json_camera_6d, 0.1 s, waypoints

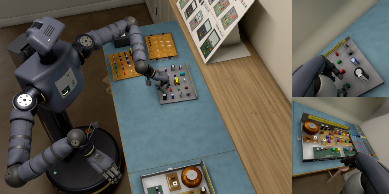R -162 311 1396, 5 64 77, 87 35 -35, 96, tips 15 -12 123, 21 106 124, 4 106 125, -13 107 122, -28 104 102. L 102 -50 1911, 12 62 78, -98 21 -2, 10, tips 15 -29 124, 15 -64 125, 6 -44 74, -10 -40 66, -22 -39 59. Base. Camera 1486, -6 -64 -77
{"right": {"position": [-0.162, 0.311, 1.396], "rotation": [0.495, -0.686, 0.534, 0.867, 0.351, -0.353], "gripper": 0.096, "thumb": [0.015, -0.012, 0.123], "index": [0.021, 0.106, 0.124], "middle": [0.004, 0.106, 0.125], "ring": [-0.013, 0.107, 0.122], "little": [-0.028, 0.104, 0.102]}, "left": {"position": [0.102, -0.050, 1.911], "rotation": [0.175, 0.755, -0.632, -0.978, 0.210, -0.020], "gripper": 0.010, "thumb": [0.015, -0.029, 0.124], "index": [0.015, -0.064, 0.125], "middle": [0.006, -0.044, 0.074], "ring": [-0.010, -0.040, 0.066], "little": [-0.022, -0.039, 0.059]}, "base": [0.000, 0.000, 0.000]}

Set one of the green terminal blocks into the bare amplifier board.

{"right": {"position": [-0.162, 0.311, 1.397], "rotation": [0.495, -0.686, 0.534, 0.867, 0.351, -0.353], "gripper": 0.096, "thumb": [0.015, -0.012, 0.123], "index": [0.021, 0.106, 0.124], "middle": [0.004, 0.106, 0.125], "ring": [-0.013, 0.107, 0.122], "little": [-0.028, 0.104, 0.102]}, "left": {"position": [0.101, -0.041, 1.927], "rotation": [0.175, 0.755, -0.632, -0.978, 0.210, -0.021], "gripper": 0.009, "thumb": [0.015, -0.029, 0.124], "index": [0.015, -0.064, 0.125], "middle": [0.006, -0.044, 0.074], "ring": [-0.010, -0.041, 0.066], "little": [-0.021, -0.039, 0.060]}, "base": [0.000, 0.000, 0.000]}
